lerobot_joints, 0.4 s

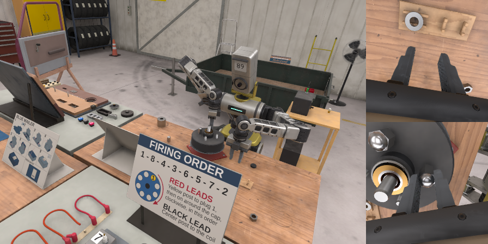R joints 153 29 -121 135 -44 63 148, 249 -96 164, 1 1 -100, -94 -35 -1, 22. L joints 104 37 -89 94 -78 98 -123, 458 151 150, 0 -1 -100, 2 100 -1, 36. Torso joints 321. Base. Camera 1434 422 865, -75 -46 -47, -55 83 6
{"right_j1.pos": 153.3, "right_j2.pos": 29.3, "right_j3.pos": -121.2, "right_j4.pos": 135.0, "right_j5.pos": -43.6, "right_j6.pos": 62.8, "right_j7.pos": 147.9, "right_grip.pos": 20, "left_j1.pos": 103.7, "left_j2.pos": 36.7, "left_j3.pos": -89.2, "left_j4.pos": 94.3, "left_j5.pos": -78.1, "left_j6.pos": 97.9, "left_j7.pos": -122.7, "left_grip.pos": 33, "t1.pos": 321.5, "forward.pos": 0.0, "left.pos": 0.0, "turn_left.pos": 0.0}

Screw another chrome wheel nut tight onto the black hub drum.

{"right_j1.pos": 153.0, "right_j2.pos": 29.1, "right_j3.pos": -121.2, "right_j4.pos": 134.9, "right_j5.pos": -43.6, "right_j6.pos": 62.9, "right_j7.pos": 147.7, "right_grip.pos": 33, "left_j1.pos": 103.7, "left_j2.pos": 36.7, "left_j3.pos": -89.2, "left_j4.pos": 94.3, "left_j5.pos": -78.1, "left_j6.pos": 97.9, "left_j7.pos": -122.7, "left_grip.pos": 33, "t1.pos": 321.4, "forward.pos": 0.2, "left.pos": 0.0, "turn_left.pos": 0.0}
